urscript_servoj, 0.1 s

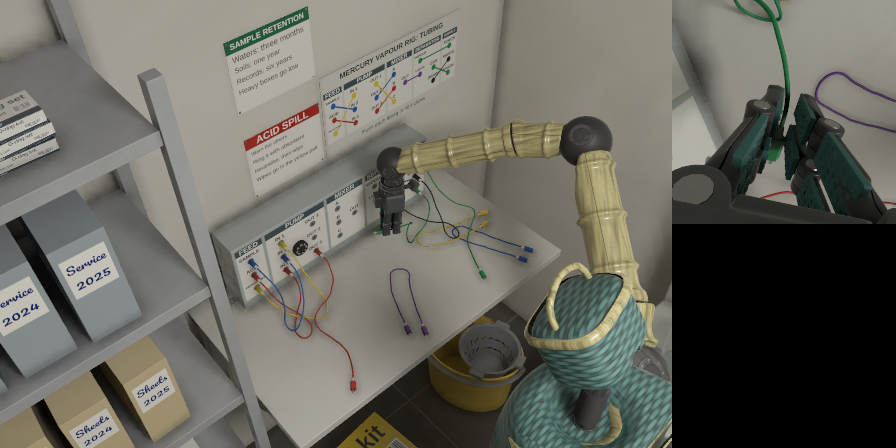R joints 130 36 38 90 -54 -66 -28, 821 -283 132, 2 4 -100, -87 50 1, 13. Torso joints 576. Base. Camera -166 687 1539, 56 -44 -71, -67 -74 -7
servoj([2.2768, 0.6319, 0.6579, 1.5782, -0.9449, -1.1516, -0.4914])
rq_move(225)
set_torso([0.576])
set_base([0.000, 0.000, 0.0000])

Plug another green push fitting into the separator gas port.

servoj([2.2897, 0.6445, 0.6297, 1.5723, -0.9425, -1.1437, -0.3554])
rq_move(254)
set_torso([0.578])
set_base([0.000, 0.000, 0.0002])
